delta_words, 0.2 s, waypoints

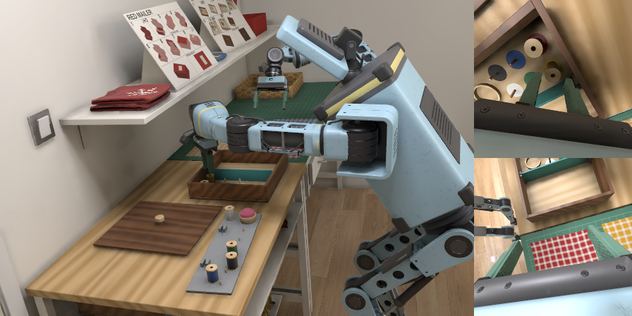R 74 536 1867, -21 83 -52, -93 0 36, 110. L -178 665 1608, 0 100 1, -44 -1 90, 38. Base. Camera 749, -4 37 93, 99 11 0

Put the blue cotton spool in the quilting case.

R right 0 L up 4 tipaway 0 B500500500
